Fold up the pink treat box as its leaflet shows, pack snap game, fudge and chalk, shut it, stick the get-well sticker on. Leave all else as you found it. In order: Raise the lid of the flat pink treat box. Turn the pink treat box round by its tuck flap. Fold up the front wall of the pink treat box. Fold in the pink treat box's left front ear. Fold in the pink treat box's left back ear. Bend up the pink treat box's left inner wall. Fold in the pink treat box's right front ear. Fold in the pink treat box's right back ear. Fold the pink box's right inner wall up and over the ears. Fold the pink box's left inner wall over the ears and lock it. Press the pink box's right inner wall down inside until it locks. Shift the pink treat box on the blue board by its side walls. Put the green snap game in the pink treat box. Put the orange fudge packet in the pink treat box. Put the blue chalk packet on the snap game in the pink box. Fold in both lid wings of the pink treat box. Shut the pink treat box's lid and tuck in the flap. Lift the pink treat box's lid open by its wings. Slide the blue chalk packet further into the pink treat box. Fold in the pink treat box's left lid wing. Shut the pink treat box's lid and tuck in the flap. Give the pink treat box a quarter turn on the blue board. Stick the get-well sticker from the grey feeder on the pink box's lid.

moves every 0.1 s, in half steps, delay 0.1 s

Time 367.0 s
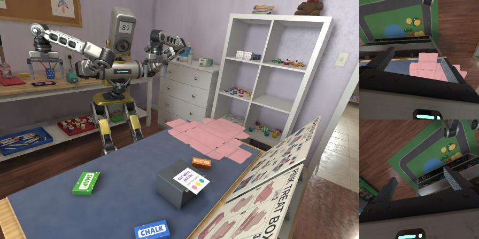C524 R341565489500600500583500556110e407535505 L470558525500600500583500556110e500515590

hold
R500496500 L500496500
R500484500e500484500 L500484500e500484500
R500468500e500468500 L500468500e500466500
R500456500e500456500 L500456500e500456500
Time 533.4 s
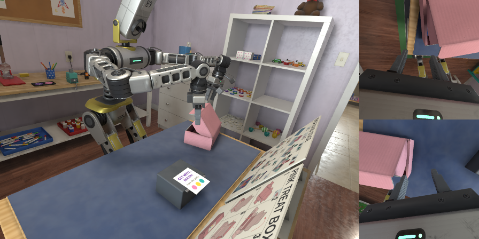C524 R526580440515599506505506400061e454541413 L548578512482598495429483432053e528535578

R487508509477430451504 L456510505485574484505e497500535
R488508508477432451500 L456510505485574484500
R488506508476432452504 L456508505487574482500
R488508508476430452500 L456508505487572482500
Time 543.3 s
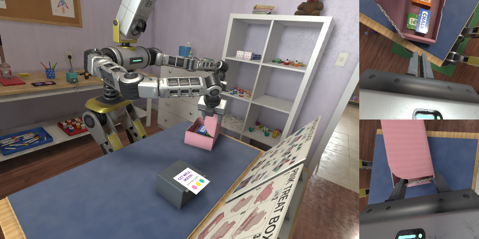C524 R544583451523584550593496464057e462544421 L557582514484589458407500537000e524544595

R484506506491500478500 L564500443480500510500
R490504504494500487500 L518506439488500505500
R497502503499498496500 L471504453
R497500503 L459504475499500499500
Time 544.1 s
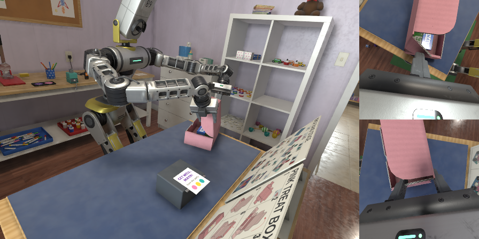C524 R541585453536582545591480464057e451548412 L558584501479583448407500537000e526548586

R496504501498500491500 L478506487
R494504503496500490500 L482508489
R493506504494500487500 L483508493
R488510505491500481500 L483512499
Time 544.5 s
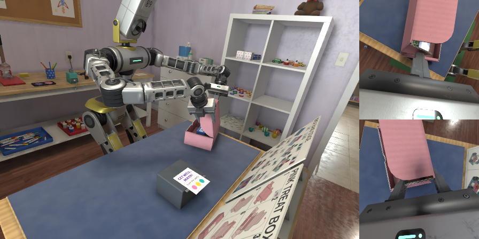C524 R540586453541580543590473465057e449549411 L554585499479583448407500537000e526548587

R484514506490500474500 L483516502
R484516506489500472500 L484518503
R485516508489500472500 L486518505
R488516508490500474500 L488520505
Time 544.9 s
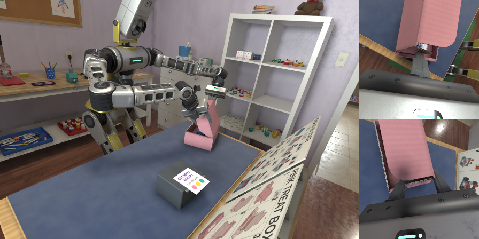C524 R537588454556574537583454467057e440552407 L551588500479583448407500537000e525550589

R490516507490500474500 L490520504
R490516507490500477500e471510491 L490518504
R491514505491500481500 L491516502
R496508504495498488500 L496510501
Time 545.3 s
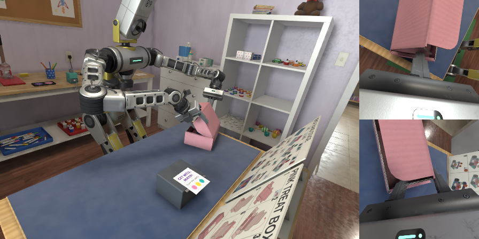C524 R534592455569565532572437471057e433555404 L549592501479583448407500537000e524552591

hold
hold
hold
L501472526500500497500
L502442547502500493510
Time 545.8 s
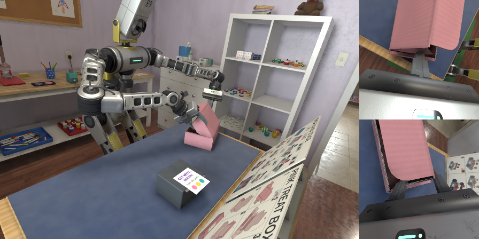C524 R534592455571563531570435472057e431555404 L548593501479583448407500537000e524552592

L492418534501498486508
L479410503501496480518e500456521
L466420471501496477500e507454499
L459442448501496477523e513462475
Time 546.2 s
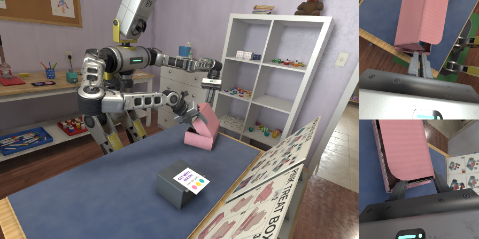C524 R534592456571563531571435472057e432555404 L546577506488585448407509536011e523545599

L456466427501496477500e517478453
L457484415503496476504
L460502407503498476500
L467512412500498476500
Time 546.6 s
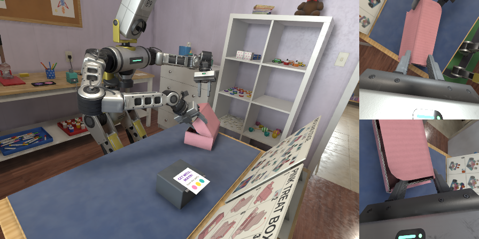C524 R534592456571563531571435472057e432555404 L536569490507586450410527533038e527538585

L480522445496498477500
L493528480493498477500
L501530499491500475500
L503530500490500474500
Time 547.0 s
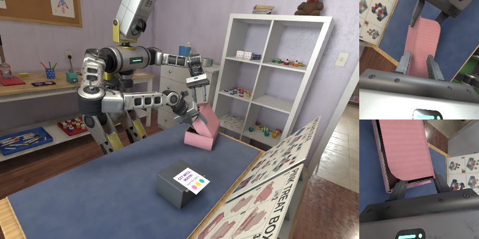C524 R534592456571563531571435472057e432555404 L533573480521583448414541531038e528540579

L507528499490500477500
L513526496492500483500
L517524492503500503500
L516520488511500528500
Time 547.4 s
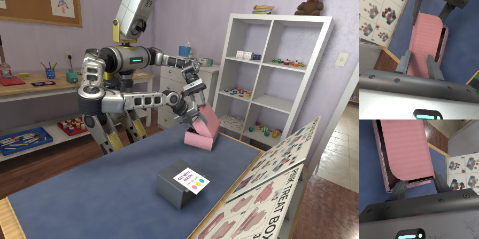C524 R534592455571563531571435472057e432555404 L534579479534574442423557528038e527544582

L515520487516500545500
L516526485518500551494
R497500508500496500500 L516534485515500538500
L516540485509500519500
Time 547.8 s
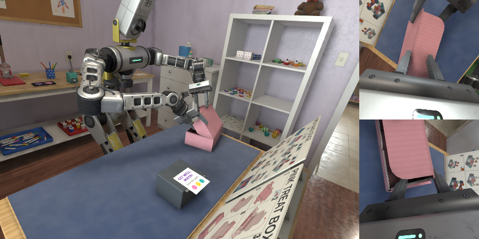C524 R534593454572563529569434470057e431556404 L536579477514585449411533532036e528542576

L513542488
hold
hold
hold
L510538491
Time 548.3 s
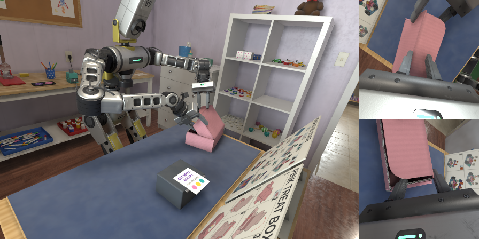C524 R535593453573562528568433470058e431556404 L538579476508587451409527533031e528542574

hold
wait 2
L505520493
L502502496
L499486496504502510500
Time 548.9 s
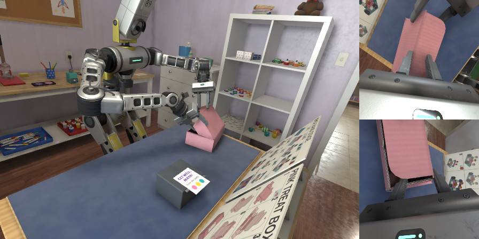C524 R535593453573563528568434470058e431556404 L538579476508588452409526533032e528542574

L497470497505502517540
L497462503509500525500
L498462504511500530500
L500476503507500523500
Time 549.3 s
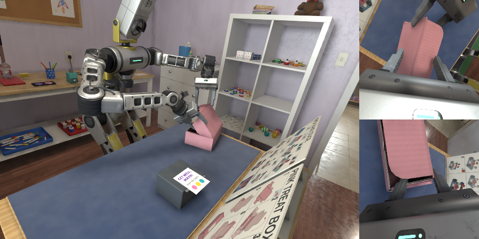C524 R534592455571563531570435472057e431556404 L537573476495590457406511534072e528539570

hold
L499500501
hold
hold
